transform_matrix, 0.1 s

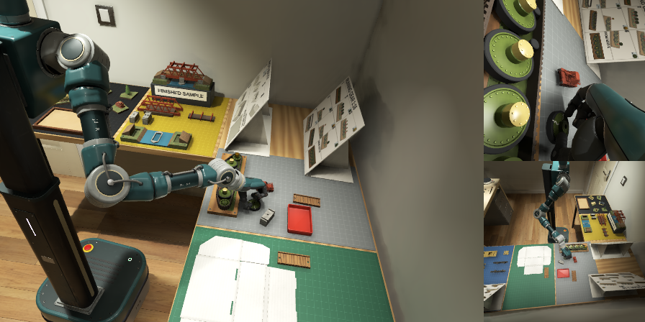R 126 -665 10, -14 -40 -91, 90 -44 6, 14, tips 17 26 106, 17 68 108, 7 44 74, -10 40 66, -22 39 60. Base. Camera -644 -726 826, 76 12 -63, 23 -97 9
matrix: 0.422 0.895 -0.141 0.126 0.804 -0.442 -0.398 -0.665 -0.419 0.055 -0.906 0.010; gripper: 0.014; thumb: 0.017 0.026 0.106; index: 0.017 0.068 0.108; middle: 0.007 0.044 0.074; ring: -0.010 0.040 0.066; little: -0.022 0.039 0.060
base: 0.000 0.000 0.000

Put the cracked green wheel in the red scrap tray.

matrix: 0.423 0.895 -0.141 0.126 0.804 -0.442 -0.397 -0.665 -0.418 0.054 -0.907 0.008; gripper: 0.013; thumb: 0.017 0.029 0.107; index: 0.017 0.065 0.108; little: -0.021 0.040 0.059
